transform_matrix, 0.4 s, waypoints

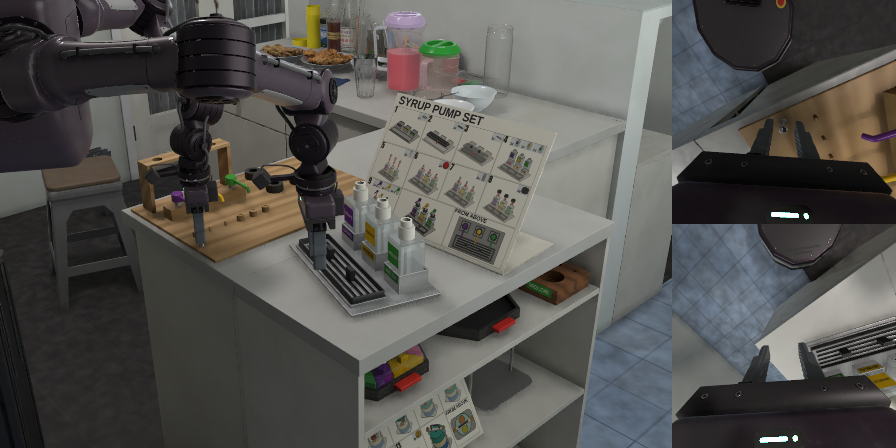R 490 -156 159, 0 0 -100, 4 100 0, 40. L 305 232 37, 0 0 -100, 1 100 0, 30. Base. Camera 280 -1323 783, 18 88 -43, 98 -21 -1
right matrix: -0.999 0.040 0.001 0.490 0.040 0.999 -0.002 -0.156 -0.001 -0.001 -1.000 0.159; gripper: 0.040
left matrix: -1.000 0.010 -0.001 0.305 0.010 1.000 -0.001 0.232 0.001 -0.001 -1.000 0.037; gripper: 0.030
base: 0.000 0.000 0.000

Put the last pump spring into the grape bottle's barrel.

right matrix: -0.999 0.039 0.001 0.490 0.039 0.999 -0.002 -0.156 -0.001 -0.001 -1.000 0.159
left matrix: -1.000 0.010 0.000 0.306 0.010 1.000 0.000 0.232 0.000 0.000 -1.000 0.037; gripper: 0.000
